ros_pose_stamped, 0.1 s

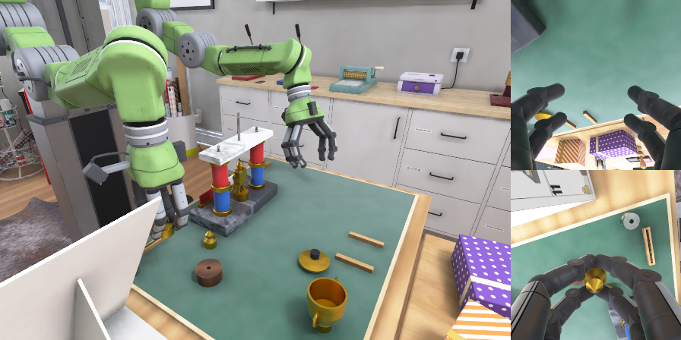R 582 -247 123, 1 0 -100, -96 27 -1, 0, tips 19 -6 147, 18 5 147, -18 4 146, -18 -8 146. L 669 150 113, 38 -20 -90, 48 88 0, 68, tips 18 42 146, 18 -42 146, -18 -42 147, -18 42 146. Base. Camera 935 -497 424, -50 74 -45, 83 56 -1
right_pose: {position: {x: 0.5818, y: -0.2470, z: 0.1229}, orientation: {x: -0.604, y: 0.797, z: -0.005, w: 0.004}}
right_gripper: {position: 0.0000}
right_thumb: {thumb_x: 0.0189, thumb_y: -0.0061, thumb_z: 0.1467}
right_index: {index_x: 0.0184, index_y: 0.0054, index_z: 0.1470}
right_middle: {middle_x: -0.0184, middle_y: 0.0040, middle_z: 0.1464}
right_ring: {ring_x: -0.0184, ring_y: -0.0077, ring_z: 0.1460}
left_pose: {position: {x: 0.6691, y: 0.1502, z: 0.1132}, orientation: {x: 0.240, y: 0.945, z: -0.053, w: 0.215}}
left_gripper: {position: 0.0678}
left_thumb: {thumb_x: 0.0180, thumb_y: 0.0418, thumb_z: 0.1463}
left_index: {index_x: 0.0184, index_y: -0.0419, index_z: 0.1462}
left_middle: {middle_x: -0.0184, middle_y: -0.0419, middle_z: 0.1466}
left_ring: {ring_x: -0.0184, ring_y: 0.0417, ring_z: 0.1465}
base: {forward: 0.0000, left: 0.0000, turn_left: 0.000}

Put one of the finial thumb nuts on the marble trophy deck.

right_pose: {position: {x: 0.5800, y: -0.2105, z: 0.1711}, orientation: {x: -0.649, y: 0.761, z: 0.001, w: 0.000}}
right_thumb: {thumb_x: 0.0187, thumb_y: 0.0034, thumb_z: 0.1422}
right_index: {index_x: 0.0184, index_y: -0.0089, index_z: 0.1404}
right_middle: {middle_x: -0.0184, middle_y: -0.0092, middle_z: 0.1400}
right_ring: {ring_x: -0.0184, ring_y: 0.0053, ring_z: 0.1401}
left_pose: {position: {x: 0.6692, y: 0.1504, z: 0.1132}, orientation: {x: 0.240, y: 0.945, z: -0.053, w: 0.216}}
left_thumb: {thumb_x: 0.0180, thumb_y: 0.0420, thumb_z: 0.1463}
left_index: {index_x: 0.0184, index_y: -0.0424, index_z: 0.1462}
left_ring: {ring_x: -0.0184, ring_y: 0.0421, ring_z: 0.1465}
